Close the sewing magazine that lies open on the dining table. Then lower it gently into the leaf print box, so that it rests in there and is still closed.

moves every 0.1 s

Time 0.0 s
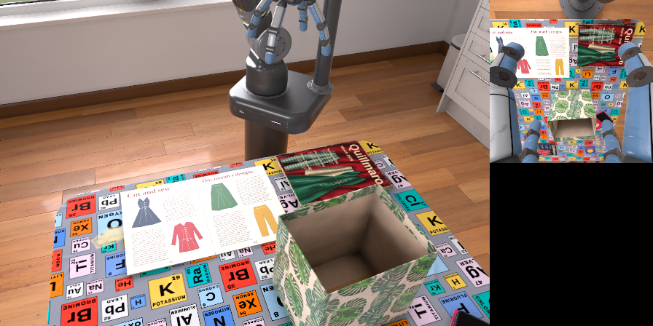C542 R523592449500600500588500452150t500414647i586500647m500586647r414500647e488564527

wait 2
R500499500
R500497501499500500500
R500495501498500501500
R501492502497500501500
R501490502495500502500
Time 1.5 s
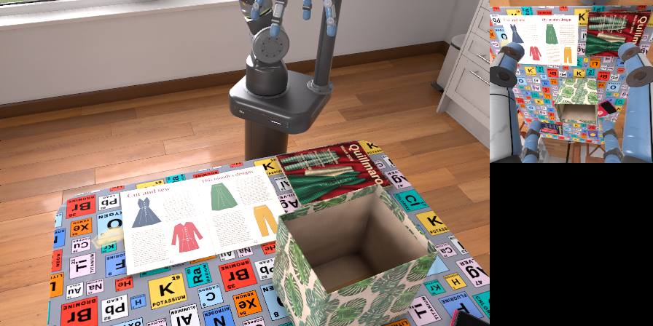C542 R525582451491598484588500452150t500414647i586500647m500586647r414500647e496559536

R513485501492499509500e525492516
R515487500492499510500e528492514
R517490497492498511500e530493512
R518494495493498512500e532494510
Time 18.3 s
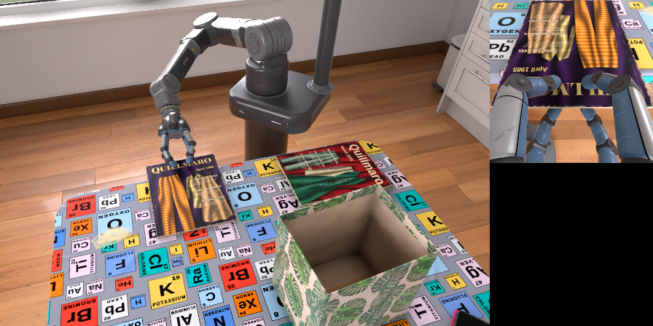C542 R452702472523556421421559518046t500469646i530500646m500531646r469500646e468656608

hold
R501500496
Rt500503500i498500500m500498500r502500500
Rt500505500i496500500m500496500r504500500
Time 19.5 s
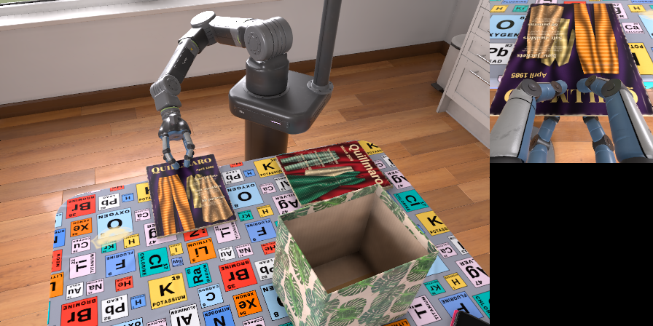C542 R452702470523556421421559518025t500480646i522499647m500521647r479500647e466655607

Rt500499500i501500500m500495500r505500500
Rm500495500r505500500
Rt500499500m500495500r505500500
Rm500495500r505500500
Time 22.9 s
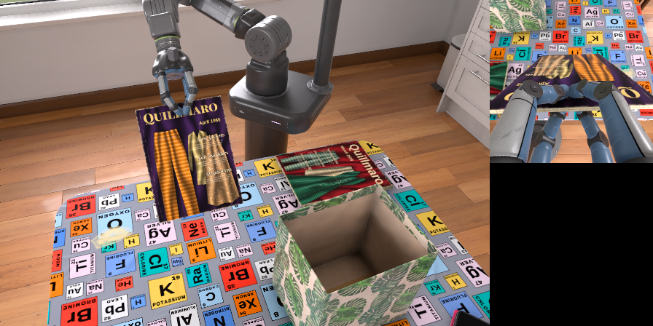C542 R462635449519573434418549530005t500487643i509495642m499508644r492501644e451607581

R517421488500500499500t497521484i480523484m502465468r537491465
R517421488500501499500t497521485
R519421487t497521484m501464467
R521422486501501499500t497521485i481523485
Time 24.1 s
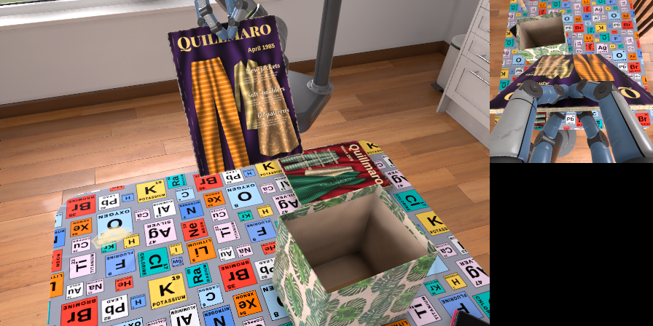C542 R493579428521577440420549535005t500487643i509495642m499508643r492501644e466575547

R566487456503502498500t497521485e531482446
R567492455503502498500t497521485i482523487
R567495455503502498500t497521485m499463463r536488466
R567497455503501498500t497521485i483523487
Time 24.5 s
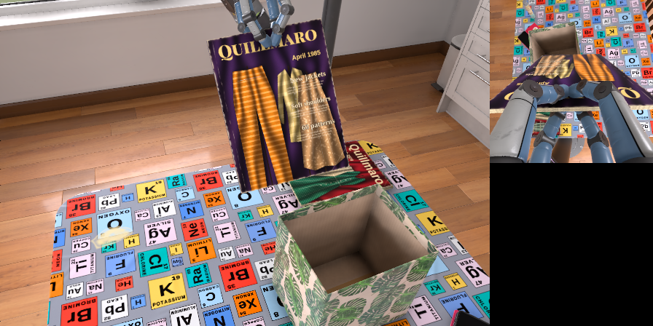C542 R513577414521579443422549539005t500487643i509495642m499508643r492501644e475570530

R565497456502501498500t497521485
R562497458502501498500t497521484m499462462
R555497464502501498500t496521484
R545498471t496521485
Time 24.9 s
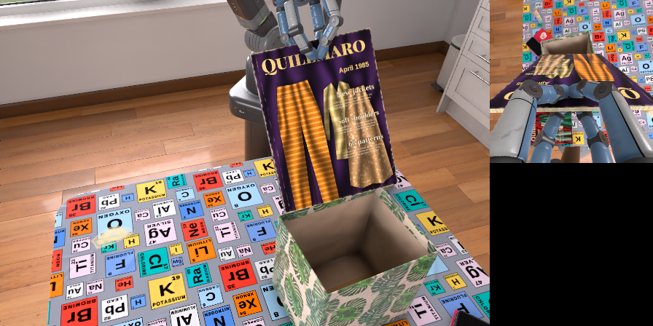C542 R531577402522581446423549542005t500487643i509495642m499508643r492500644e488569513

R530499481t496522484i482523486m503465468r537488465
R517499489500501500500t496522484m501466470
Rt496522484m503465468r537487465
Rt496522484
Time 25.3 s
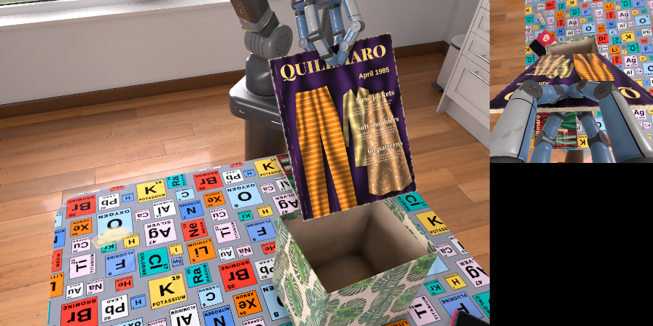C542 R536577398522581446424549543005t500487643i509495642m499508643r492501644e494571506

R501499500t496522484m502464467
R500499500499500499500t496522484
Rt496522483m502464466r536486465
Rt496522484
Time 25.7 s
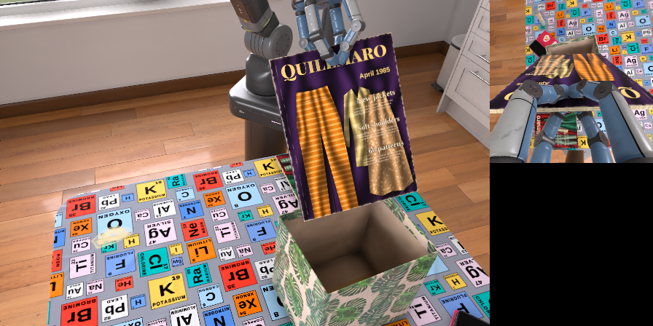C542 R536577398522581446424549543005t500487643i509495642m499508643r492501644e494571507

R500500500t496522484
R501505500500505496500t496522484
R501511500502511493500t496522484i482523487m501463465r536486466
R503518496504515491500t496522484
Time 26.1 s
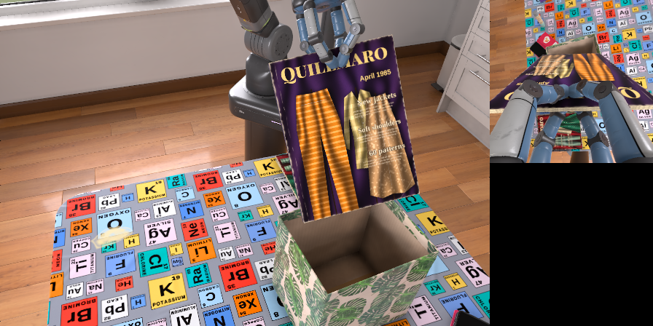C542 R537578398522581445428551547005t500487643i509495642m499508643r492500644e493571507

R504523492505515492500t496522484i483523487m501463464r536485466
R506526486506511495500t496522484m500463464
R508528481506507498500t496522484
R509529478506503501500t496522484m500463463
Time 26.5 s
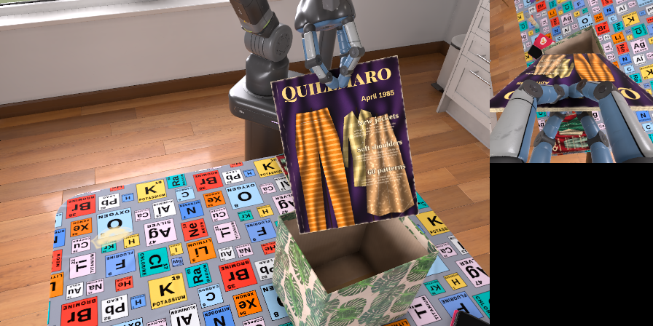C542 R538586394520583448437551559005t500487643i509495642m499508643r492500644e494572505

R510529476506501502500t496522484
R511531476506500503500t496522484r536484466
R511532475506498504500t496522483m500463462
R511536476506494506500t496522484
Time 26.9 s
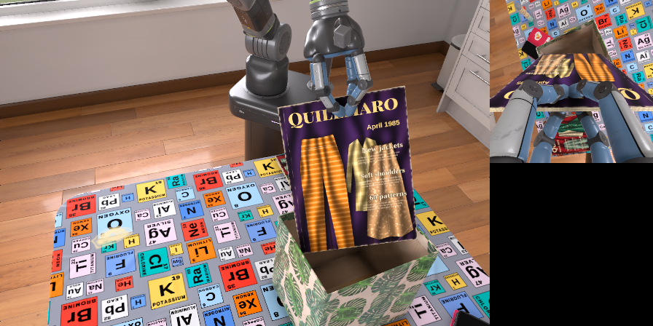C542 R541596387518587454436545562005t500487643i509495642m499507643r492500644e499577495

R510540476505490508500t496522484m499463462
R509544477504485509500t496522484i484523488
R508546478502482511500t496522484
R508548480502479511500t496522484r536484467
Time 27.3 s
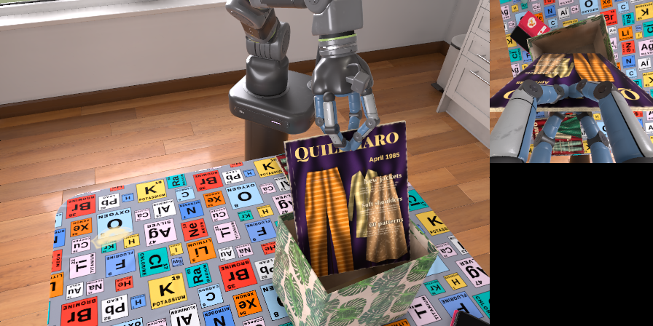C542 R544609381515591461423536553005t500487643i509495642m499507643r492500644e505585486

R508549481502479511500t496522484m499462461
R507551484504483510500t496522484
R506553487505488508500t496522484
R504553490506493506500t496522484m498462460
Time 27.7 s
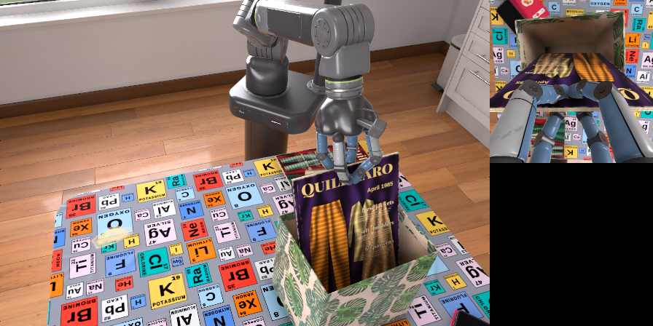C542 R546624376512594467412526540005t500487643i509495642m499507643r492500644e509592479

R503552492506497504500t496522484r535484467
R502544493505499503500t496522484
R502534494504500502500t496523483i482523486m504465469r536484466
R502524495503500501500t496524482i483524486m502466470r537485464
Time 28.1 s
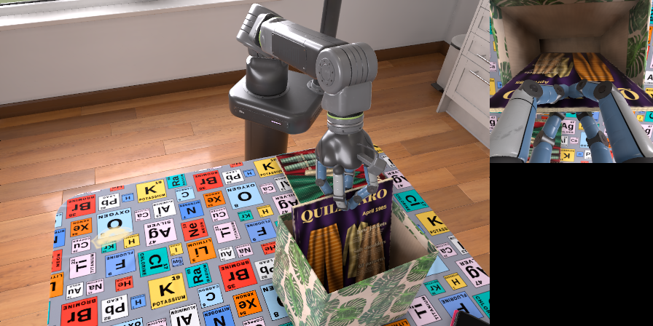C542 R547637374510596473411521540005t500487643i509495642m499507643r492500644e511599475

R502517496502500501500t496523483i482523486m504465468r536484465
Rt496523483m503465468
Rt496522483m503465467r536484466
Rt496522483
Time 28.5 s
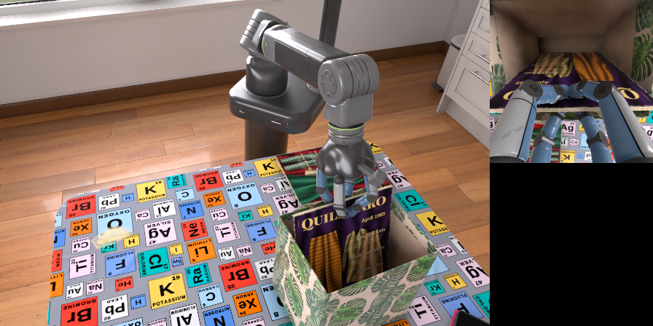C542 R547641373509596475410519540005t500487643i509495642m499507643r492500644e513601474

R500500500500500500500t496523483m502464466
R500500500t496523483
Rt496523483
R500500500t497519487i483515489m501469474r532487473
R500500500500500500500t499508496i494506497m501487492r513497493
Rt500499500i501500500m500501500r500500501
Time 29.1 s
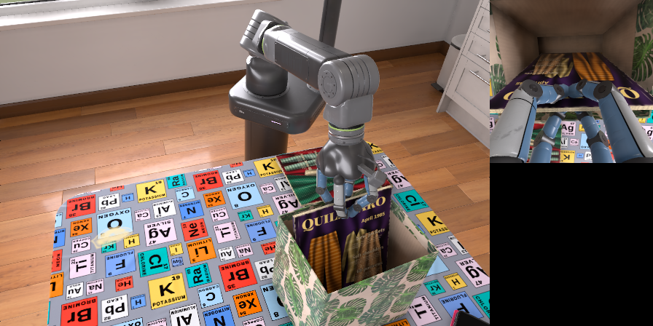C542 R547641373509596475410519540006t500486643i509494642m499508643r492500644e513602474

Rt500499500r499500500
Rt500499499i502501500m500501499r498499499
Rt500499499i502501500m500501499r498499499
Rt500498499i504501500m500502499r498499499
Rt500498500r498499500
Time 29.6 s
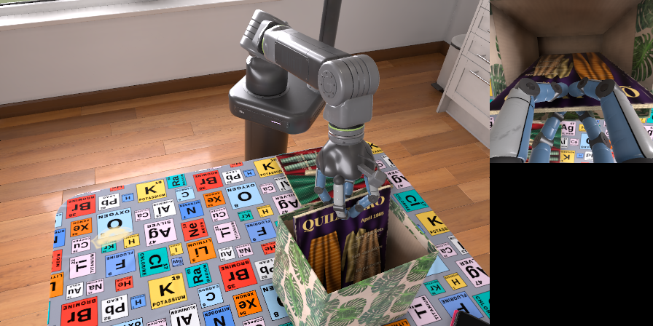C542 R547641373509596475410519540012t500483643i512494642m499511643r488501644e513602474

hold
Rt500501500i501500500r499499500
Rt500502500
R499495502t500503500
R498489504
R496486509t500501500
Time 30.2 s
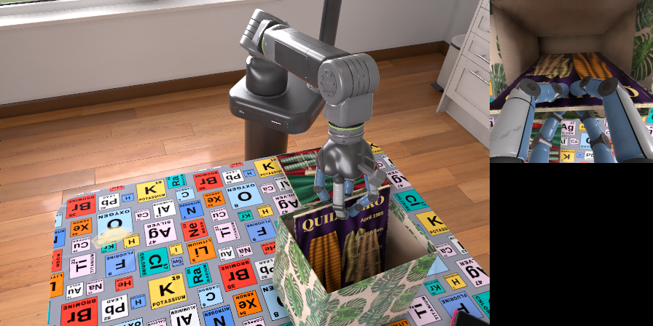C542 R547640374509596475410519540012t500484643i514495642m499512643r486500644e513601474

R494486514t500499500
R491487520t500490502i510503503m500513502r486499501
R490486524t500485503i516504504m501519503r478500502
R488476530t500487503i515504504
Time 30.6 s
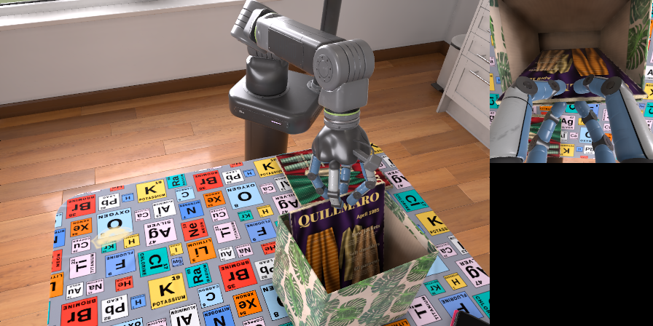C542 R545636379509596474410519540031t500476645i522497644m499522645r475500645e506596478

R486465534t500492501i510502502m501510502r486500501
R485453538i505501501m500505501r496500501
R484448539t500498500r501500500
R486451535i502501500r504500500
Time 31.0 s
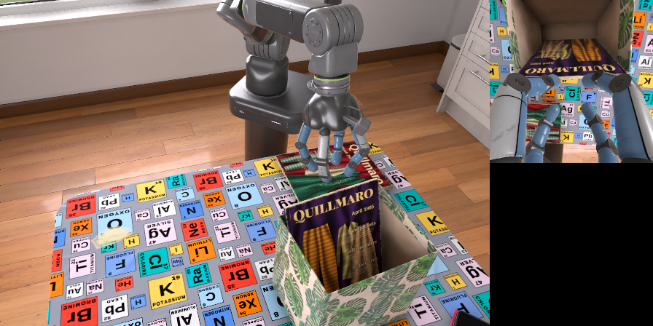C542 R540624389509596474410519540049t500468646i532499646m500532647r464500647e499587486

R489460528m500501500r503500500
R493474519
hold
R498494505501500500500
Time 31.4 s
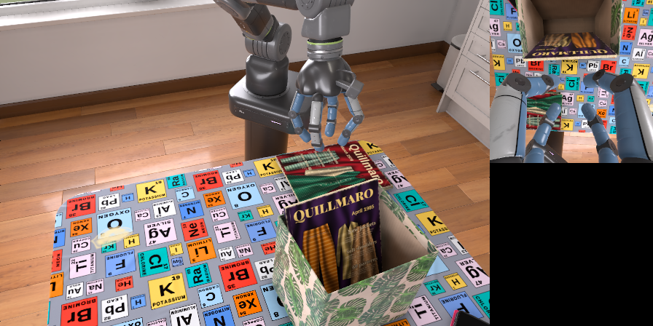C542 R538614396509596474410519540050t500467647i533500646m500533647r467500647e496581492

hold
hold
hold
hold
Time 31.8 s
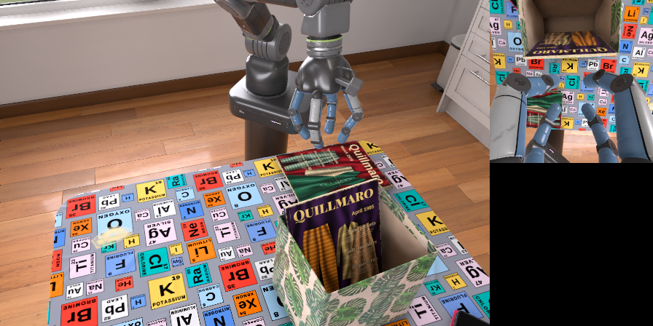C542 R537614397509596475410519540050t500467647i533500646m500533647r467500647e496581492

hold
hold
hold
hold
